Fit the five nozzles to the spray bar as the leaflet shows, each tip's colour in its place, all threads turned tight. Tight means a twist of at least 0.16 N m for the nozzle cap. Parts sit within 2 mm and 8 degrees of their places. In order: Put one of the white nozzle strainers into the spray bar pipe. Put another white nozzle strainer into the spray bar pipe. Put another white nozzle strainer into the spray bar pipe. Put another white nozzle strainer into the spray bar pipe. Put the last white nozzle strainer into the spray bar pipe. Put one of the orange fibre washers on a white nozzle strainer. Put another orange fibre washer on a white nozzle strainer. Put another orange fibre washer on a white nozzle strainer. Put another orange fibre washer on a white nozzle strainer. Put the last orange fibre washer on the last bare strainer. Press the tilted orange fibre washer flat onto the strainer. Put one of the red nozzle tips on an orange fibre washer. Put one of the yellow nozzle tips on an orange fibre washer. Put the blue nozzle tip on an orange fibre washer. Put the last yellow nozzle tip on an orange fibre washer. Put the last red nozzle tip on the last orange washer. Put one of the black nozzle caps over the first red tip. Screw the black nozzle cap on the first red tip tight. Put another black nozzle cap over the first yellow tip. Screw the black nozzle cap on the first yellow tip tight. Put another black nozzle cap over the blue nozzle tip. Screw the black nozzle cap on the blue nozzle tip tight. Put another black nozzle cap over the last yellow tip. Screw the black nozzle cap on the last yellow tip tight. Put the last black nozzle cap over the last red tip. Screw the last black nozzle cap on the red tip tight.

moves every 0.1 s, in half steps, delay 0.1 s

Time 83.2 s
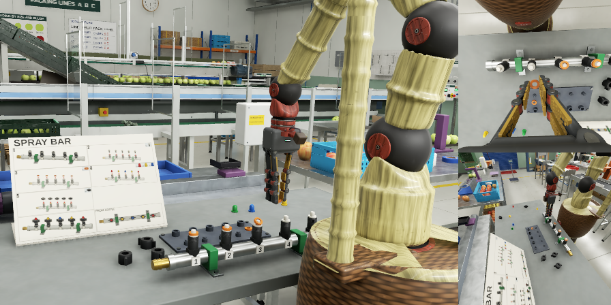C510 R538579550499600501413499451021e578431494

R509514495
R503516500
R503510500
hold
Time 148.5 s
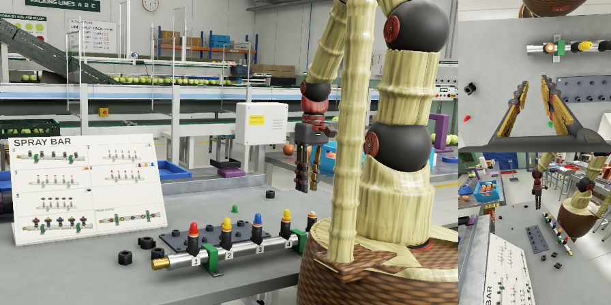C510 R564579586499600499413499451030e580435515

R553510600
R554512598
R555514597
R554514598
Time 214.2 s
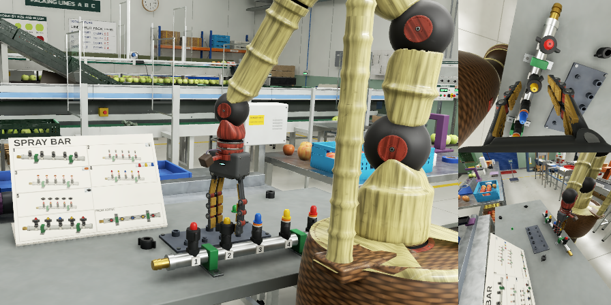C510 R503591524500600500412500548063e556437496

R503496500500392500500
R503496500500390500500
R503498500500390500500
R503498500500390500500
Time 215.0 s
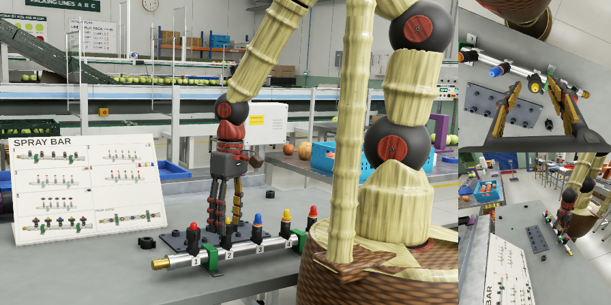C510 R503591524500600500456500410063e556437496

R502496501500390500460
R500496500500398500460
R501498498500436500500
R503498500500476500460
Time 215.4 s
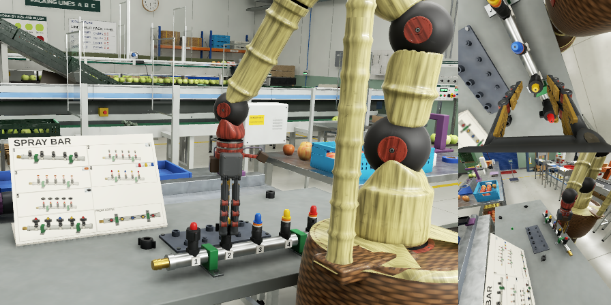C510 R503591524500600500522500402050e556437496

R503496500500496500460
R503496500502500501460
R502496501502500501465
hold
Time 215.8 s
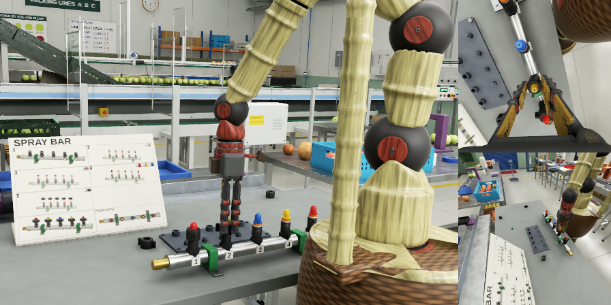C510 R503591523500600500524500403032e556437496

hold
hold
R503496503502544501500
R503496503502588501500
R503496503500606500500
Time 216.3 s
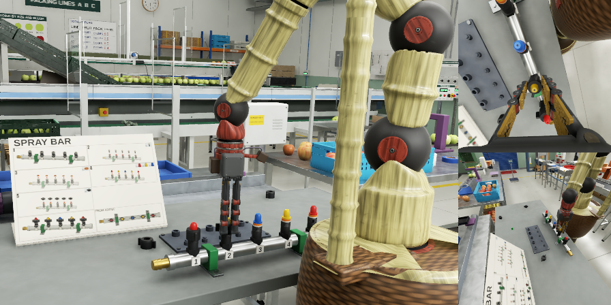C510 R503591523500600500504500400032e557437496

R503496503500608500500
R503496503502608501500
R505496504502608501500
R505496504503608500500
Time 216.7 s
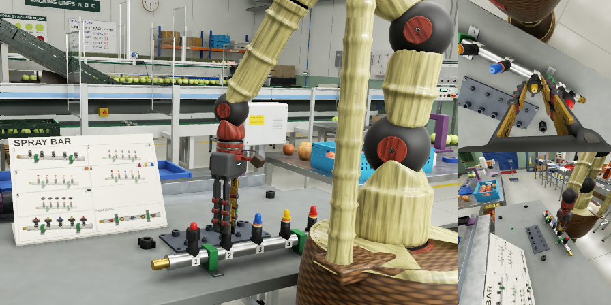C510 R503591523500600499433500426032e557437496

R506496502501608498500
R506496502500608500500
R506496502501608498500
R506496502501608498500
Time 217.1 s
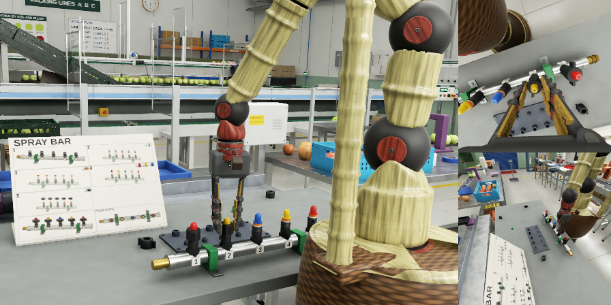C510 R503591523500600499400500495032e557437496

R506496502501608498500
R506496502501608498500
R507496501501608498500
R507496501501608498500
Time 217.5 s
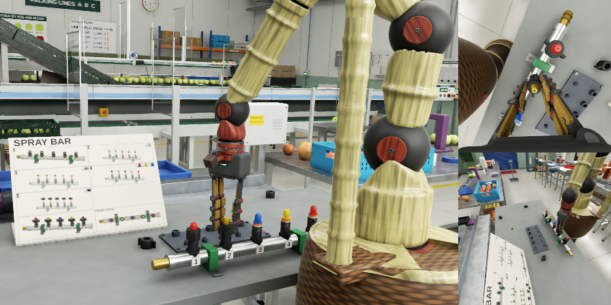C510 R503591523499600499426500567032e557437496

R507496501501608498500
R507496501501608498500
R507496501500602497500
R507496501500580497500
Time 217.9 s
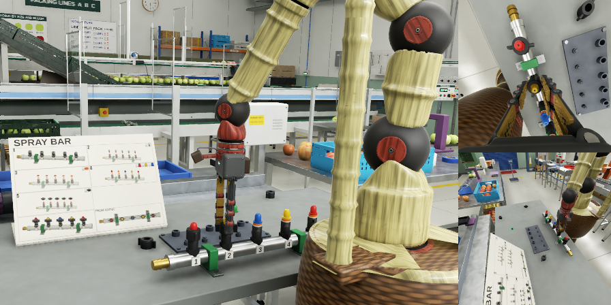C510 R503591523499600500494500600032e557437496

R507496501500552497531
R508496499500526500500
R508496499500510500500
hold
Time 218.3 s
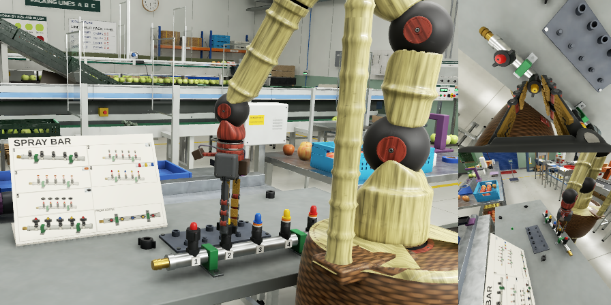C510 R503591523499600500526500596032e557437496

R506496499
hold
hold
hold
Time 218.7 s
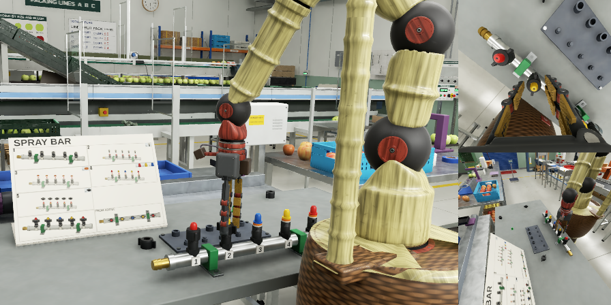C510 R503591523499600500527500596058e557437496

hold
hold
R503496500500492500500
R503498500500454500500
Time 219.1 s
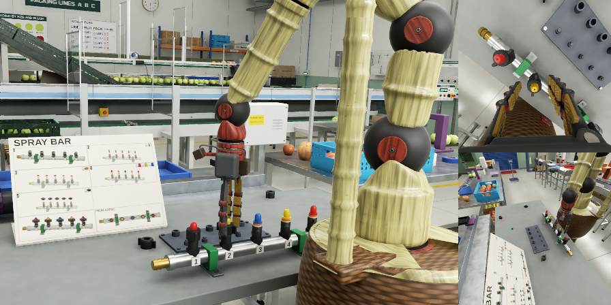C510 R503591523500600500526500596063e557437496

R503498500500412500500
R503498500500392500500
R503496500500388500500
R503496500500388500500
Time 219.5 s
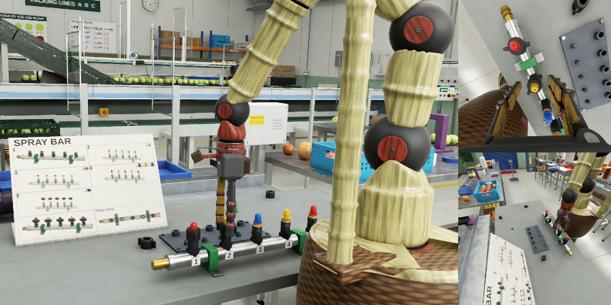C510 R503591523500600500464500593063e557437496

R503496500500388500500
R503496500500388500500
R503496500500386500500
R503498500500386500500
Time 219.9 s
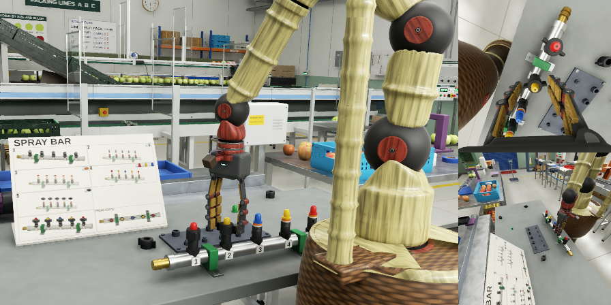C510 R503591524500600500407500536063e557437496

R503498500500388500500
R503498500500388500500
R503496500500388500500
R503496500500388500500
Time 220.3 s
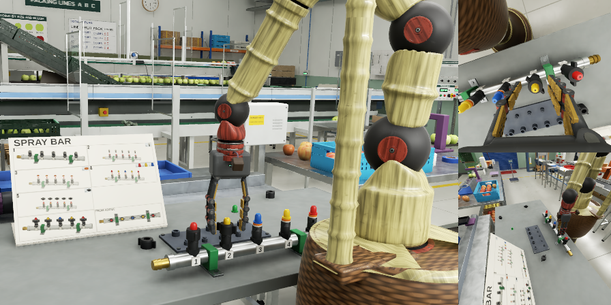C510 R503591524500600500411500455063e556437496

R503496500500388500500
R503498500500388500500
R503498500500388500500
R503496500500386500500
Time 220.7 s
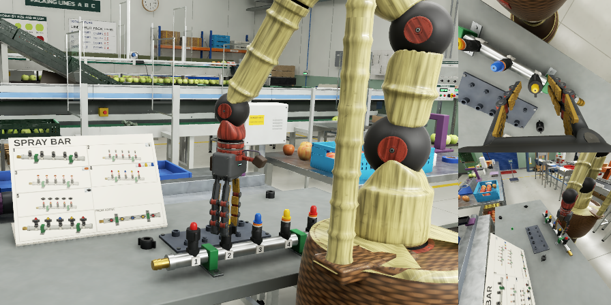C510 R503591524500600500472500404063e556437496

R503496500500386500500
R503496500500388500500
R501498498500388500500
R501498498500388500500
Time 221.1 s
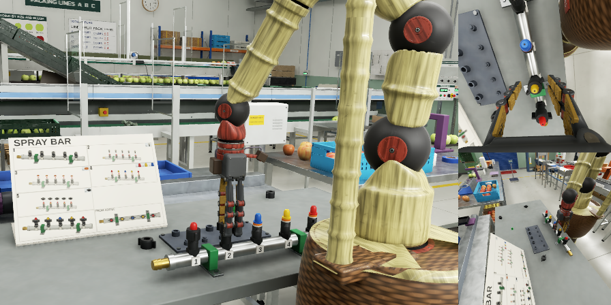C510 R503591524500600500553500415063e556437496

R501498498500388500500
R503496500500388500500
R503496500500388500500
R503496500500388500500
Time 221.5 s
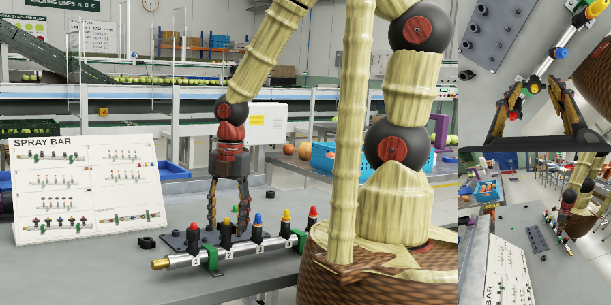C510 R503591524500600500598500482063e556437496

R503496497500386500460
R503496497499386502460
R504498498499396502460
R503498500500434500500
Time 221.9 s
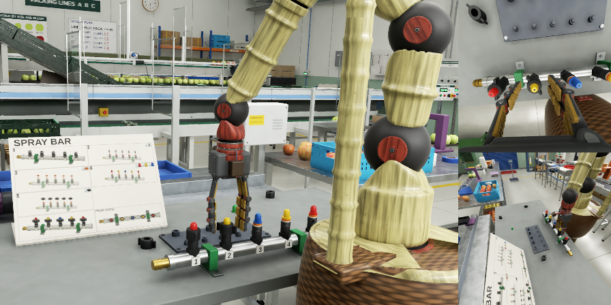C510 R503591523500600500580500560063e556437496

hold
R503496500500496500460
R503496500500500500460
R503496500500500500460
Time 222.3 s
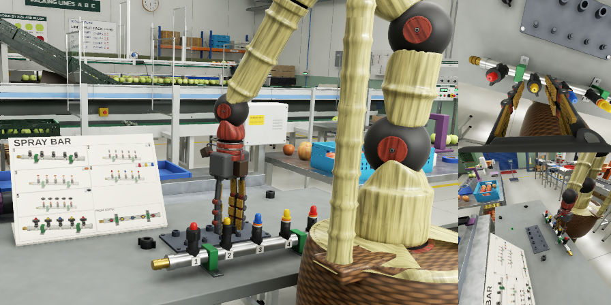C510 R503591523500600500566500575042e556437496

R503498500500500500462
hold
hold
R503498500502544501500
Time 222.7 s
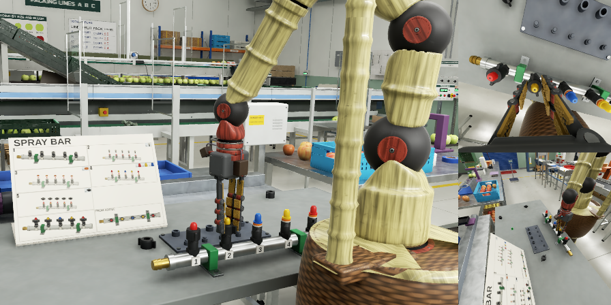C510 R503591523500600500566500575032e556437496

R503498500502588501500
R502498501500606500500
R502498501500606500500
R502498501500606500500
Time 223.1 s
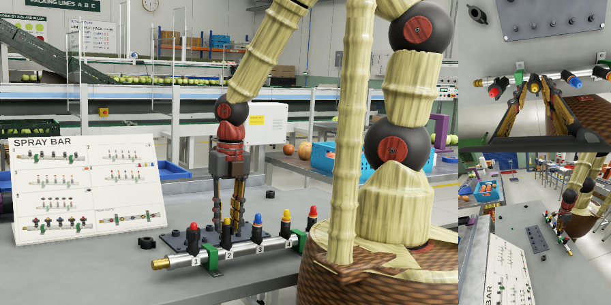C510 R503591523500600500597500524032e556437496

R502498501500606500500
R500498503502606501500
R500498503502606501500
R500498503500606500500
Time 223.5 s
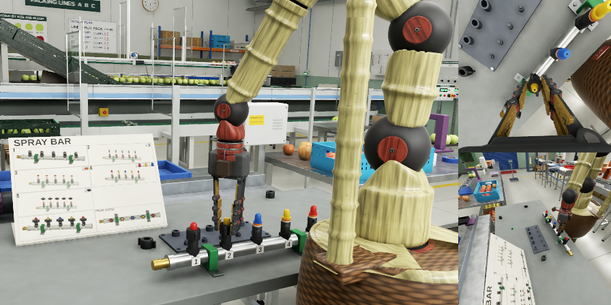C510 R503591523500600500586500449032e556437497

R500498503500606500500
R499498504503606500500
R501498506501606498500
R501498506502606501500
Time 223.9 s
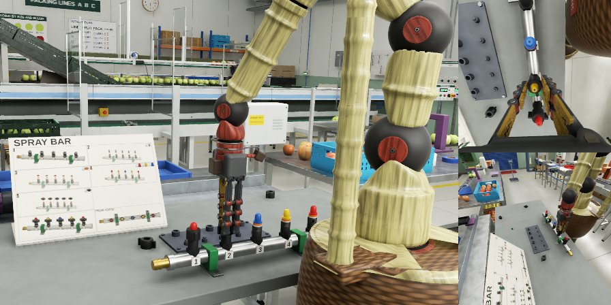C510 R502591523501600500526500403032e555437497

R501498506502606501500
R501498506502606501500
R502498507502606501500
R503498505502606501500
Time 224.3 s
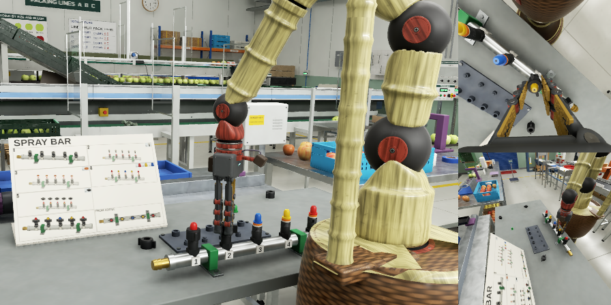C510 R502592523500600499450499413032e556437497

R503498505503606500500
R503498505503606500500
R503498505503604500500
R505498504503590500500
